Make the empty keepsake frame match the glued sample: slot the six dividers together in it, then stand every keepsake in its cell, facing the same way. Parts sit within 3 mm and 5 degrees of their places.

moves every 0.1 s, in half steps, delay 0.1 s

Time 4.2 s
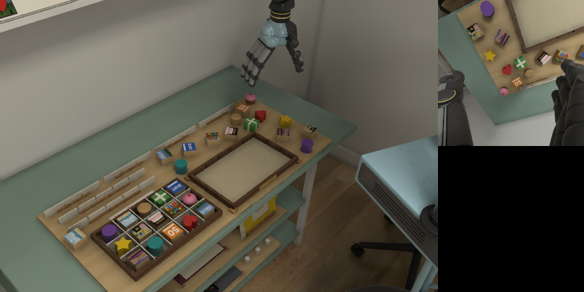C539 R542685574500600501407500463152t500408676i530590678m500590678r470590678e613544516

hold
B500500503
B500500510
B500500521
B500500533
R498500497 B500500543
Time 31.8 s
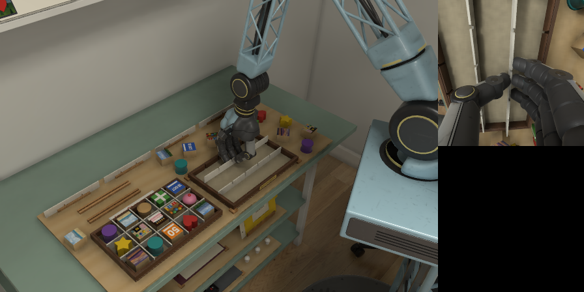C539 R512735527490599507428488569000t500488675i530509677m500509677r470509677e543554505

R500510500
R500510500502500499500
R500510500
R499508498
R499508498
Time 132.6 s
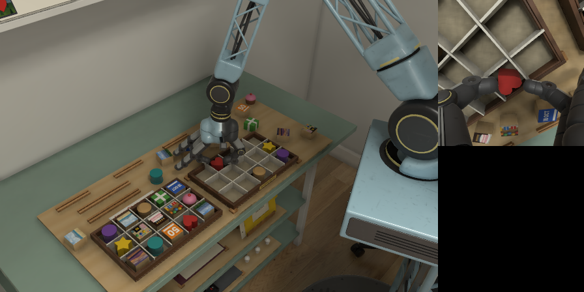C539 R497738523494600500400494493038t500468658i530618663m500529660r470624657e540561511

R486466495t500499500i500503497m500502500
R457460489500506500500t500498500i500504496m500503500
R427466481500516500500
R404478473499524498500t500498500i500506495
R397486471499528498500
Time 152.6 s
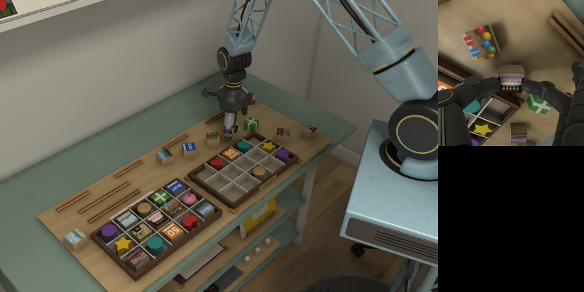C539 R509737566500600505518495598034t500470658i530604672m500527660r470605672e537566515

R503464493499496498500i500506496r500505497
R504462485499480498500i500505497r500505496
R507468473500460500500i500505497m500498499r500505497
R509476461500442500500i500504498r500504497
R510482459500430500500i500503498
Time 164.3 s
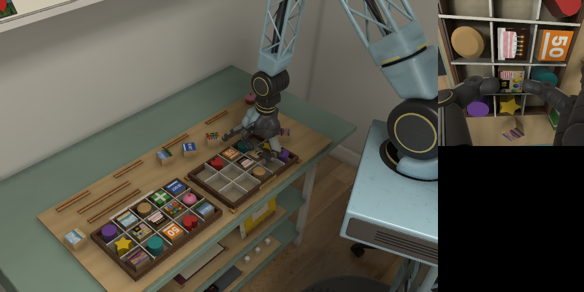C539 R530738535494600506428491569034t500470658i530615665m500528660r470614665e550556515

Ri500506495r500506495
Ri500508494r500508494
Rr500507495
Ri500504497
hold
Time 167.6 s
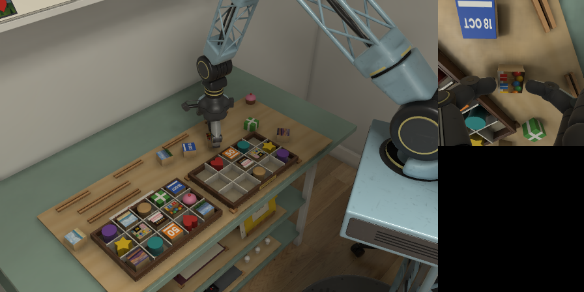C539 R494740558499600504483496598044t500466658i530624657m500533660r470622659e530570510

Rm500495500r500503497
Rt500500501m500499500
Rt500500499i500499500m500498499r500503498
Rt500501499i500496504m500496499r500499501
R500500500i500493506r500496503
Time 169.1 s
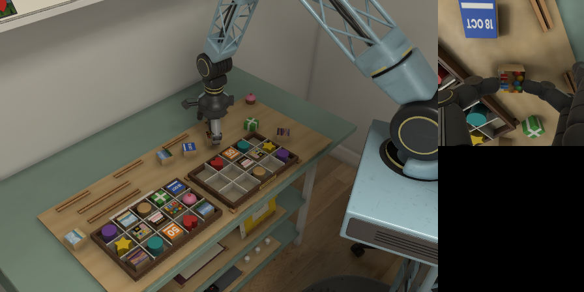C539 R494738558499600504483496598034t500470658i530604671m500528660r470608670e531568509

R511448470500490500500i500504497
R523448439500478500500i500505497r500503498
R531460413500468500500t500501500i500506496r500504498
R535474401500462500500i500505497r500504497
R537490397499460498500i500504497m500498499r500503498
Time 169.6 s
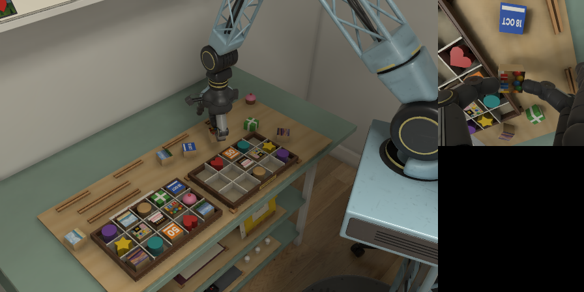C539 R497726547498600505470495595034t500470658i530610668m500528660r470610668e538557502

R537500397499460498500r500503498
R536508400499458498500i500503498r500503498
R534516404499460498500
R525520425499466498500
R518520450500472500500r500501499
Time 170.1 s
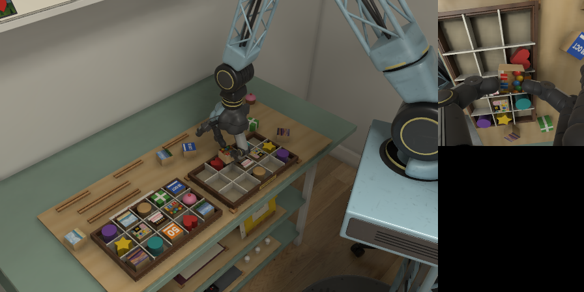C539 R507727521497600504437495578034t500470658i530615665m500527660r470614665e542550493

R510512476498484501500
hold
R500500500
hold
R500502500499500498500
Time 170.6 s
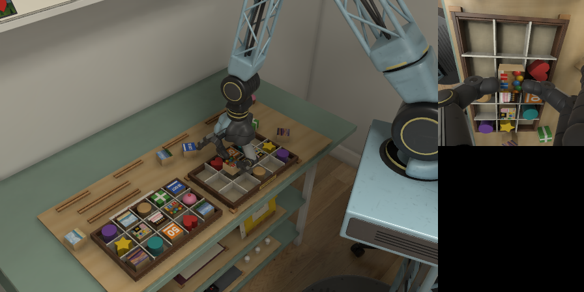C539 R509730514496600503428495569034t500470658i530615665m500527660r470615664e541550493

R500508500
R500520500
R500530500
R502536499
R502530499
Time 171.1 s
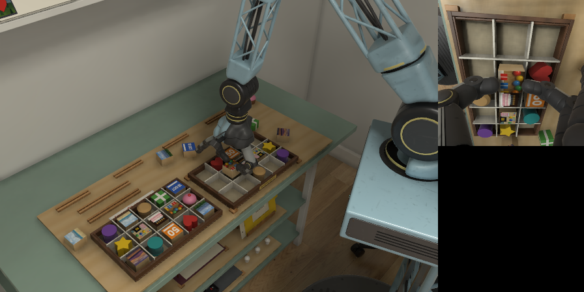C539 R509733514497600503428496569034t500470658i530615665m500527660r470615664e538553495

R500520500i500501500
R501508502t500501500m500499500
Rt500499500i500499500m500501500
hold
Rt500498500m500502500
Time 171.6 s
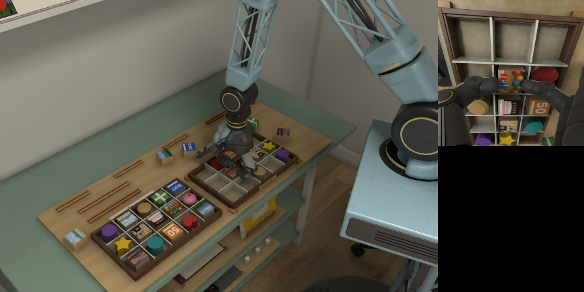C539 R509738514497600503428496569034t500470658i530616665m500527660r470615664e535557497

Rt500497500i500505496m500503500r500504497
Ri500507495r500507495
Ri500507495r500508494
Ri500506495
Rr500503497
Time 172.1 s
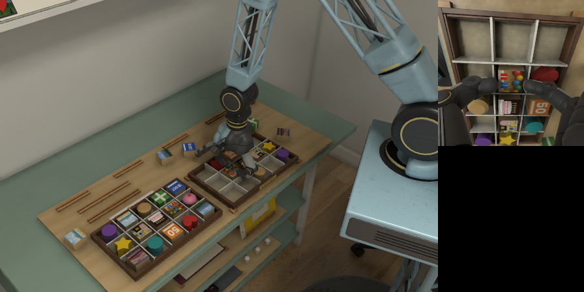C539 R509738514497600503428496569040t500467658i530620661m500530660r470621660e535557497

hold
Ri500502499
Rr500501499
R498498501
R492482503
R480466507t500499500m500501500
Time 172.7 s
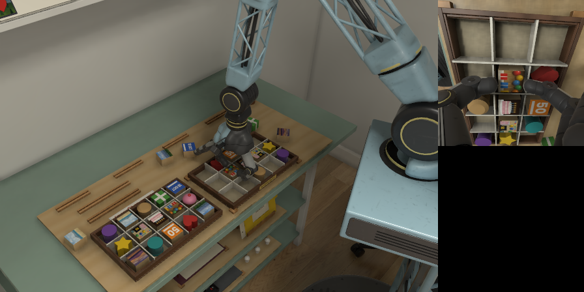C539 R509738514497600503428496569040t500467658i530625657m500531660r470624657e535557497

R447460519500504500500t500498500m500502500
R410470533500508500500
R386482540500512500500m500502500
R383490543500514500500
R381496544500514500500
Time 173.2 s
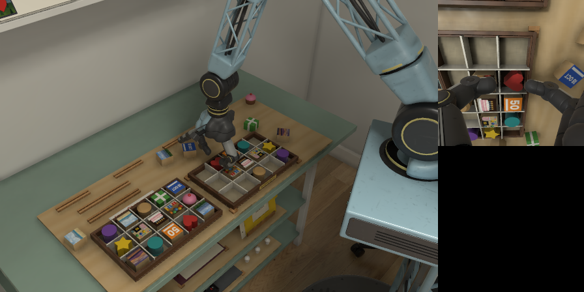C539 R493730520497600503431496573044t500465658i530625657m500532660r470624657e534555493

R381502544501514502500
R383510543501514502500
R392514538501514502500
R415516532501512502500
R439516522501510502500
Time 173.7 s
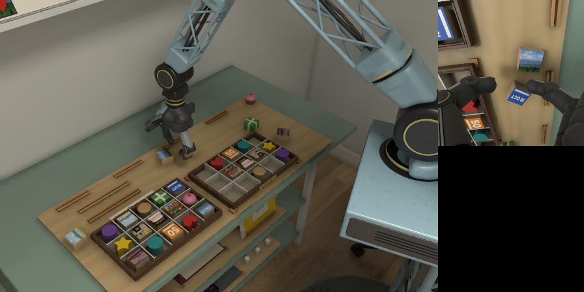C539 R463731531498600503441497581044t500465658i530625657m500533660r470624657e521568493

R471510511
R491504504
hold
hold
R500514500
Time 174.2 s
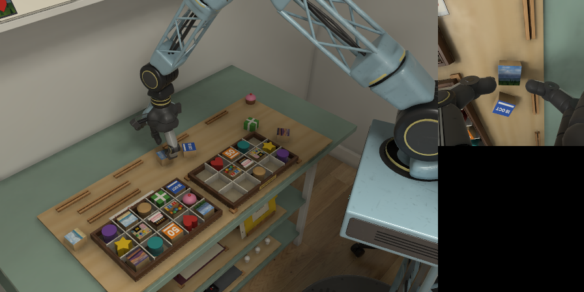C539 R455733534498600503445496584045t500465658i530625657m500533660r470624657e517574493

R500526500501500502500
R502532499
R502526499
R501516502
hold
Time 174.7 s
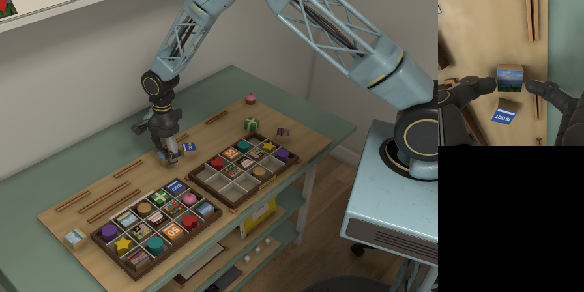C539 R455739534497600504445495583045t500465658i530625657m500533660r470624657e515577494

hold
Rt500504500m500498500
Rt500507500m500495500
Rm500491500
Rt500505500m500495500
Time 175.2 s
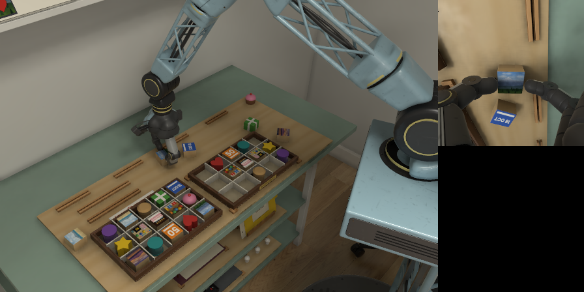C539 R455740534497600504445495583038t500469658i530625657m500530660r470624657e515578494

Rt500499500m500499500
Rt500500499i500498502m500497498r500498502
Rt500501499i500494505m500496498r500494505
R502498499t500502499i500493506m500495498r500493506
R502496499i500492506r500492506
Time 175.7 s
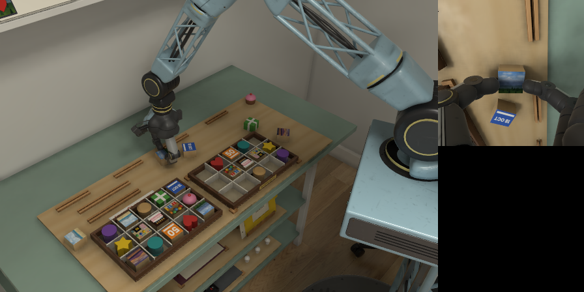C539 R455740534497600504445495583034t500470658i530621660m500528660r470621660e515577494

R500492500t500503499i500492506r500492506
R500488500i500492506r500492506
Ri500492505r500492505
R500496500i500493504r500492505
Rr500492505
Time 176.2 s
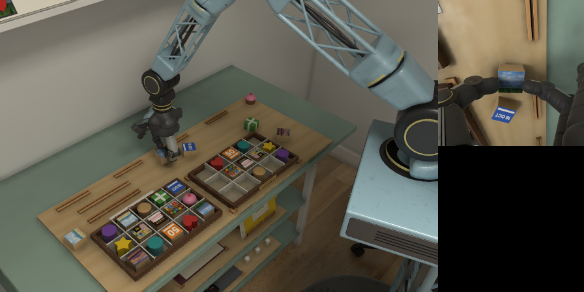C539 R455738534497600504445495583034t500470658i530609669m500527660r470609668e516576494

Ri500495503
R500498500
R500488500t500502499i500499501m500497499r500501500
R502474499i500502499r500503498
R508458494i500505497r500505497
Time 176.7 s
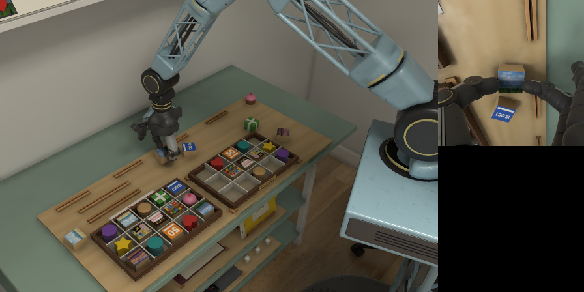C539 R455736534497600504445495583034t500470658i530604672m500527660r470604672e516576494

R519452489502504499500i500505496m500498499r500505496
R532456479502518499500i500506496m500498500r500506496
R547468469500536500500i500505497r500505497
R554480466500554500500t500501500i500504497r500504497
R557486466502564499500i500503498r500503498
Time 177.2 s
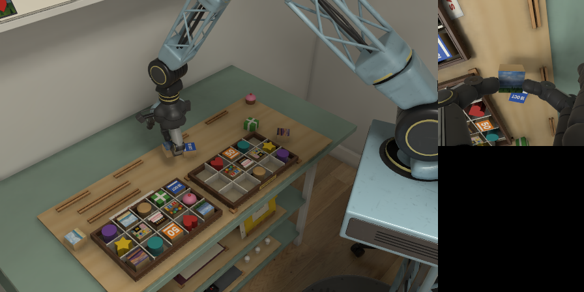C539 R462726529497600505461494592034t500471658i530612667m500528660r470612667e521566487

R557492463502570499500
R557498463502570499500t500502499i500502499r500502499
R559502465502570499500
R556506465502570499500i500501499r500501499
R554512466502570499500
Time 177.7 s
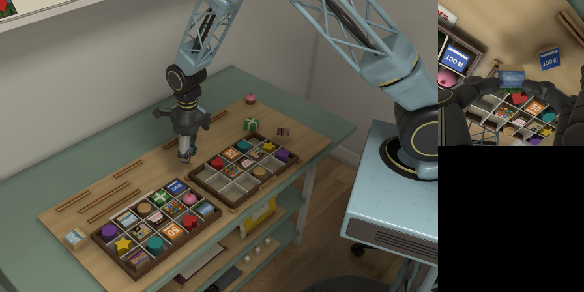C539 R478725520501600506523494597034t500470658i530615665m500527661r470615665e522560472

R549516469503566498500
R540518476502558499500
R527516483502546499500
R514510492500526497500
R503504498
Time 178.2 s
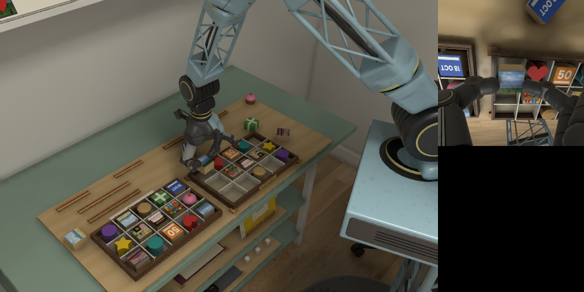C539 R488729513504600506568492573034t500471658i530615664m500527661r470615664e520560462

R498500501500502500500
R501500502500500500500
R500502500
R499510498497498502500
R500520500495498504500
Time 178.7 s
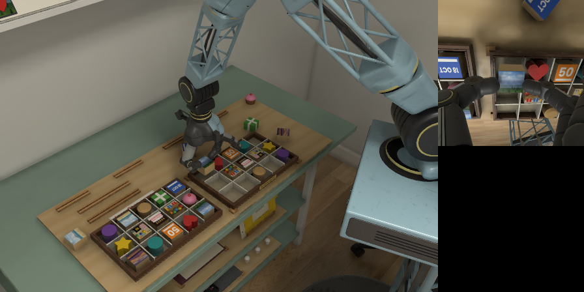C539 R488730513505600506569492572034t500471658i530615664m500527661r470615664e519561461

R502530503495498504500
R500534500
R499530498
R500520500500500503500t500501500
Rm500499500
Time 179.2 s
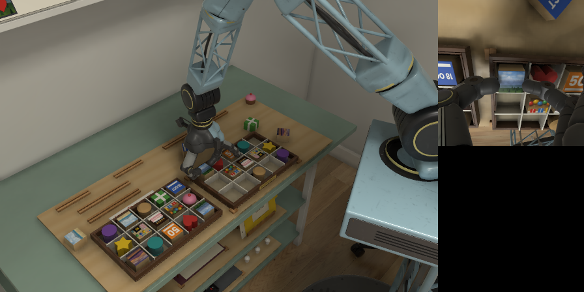C539 R488737513503600503568495573034t500471658i530615664m500527661r470615664e517565468

Rt500499500m500501500
R500500500500500500500
Rt500498500m500502500
R501500502t500497500i500504497m500503500r500504497
Ri500506495r500507495
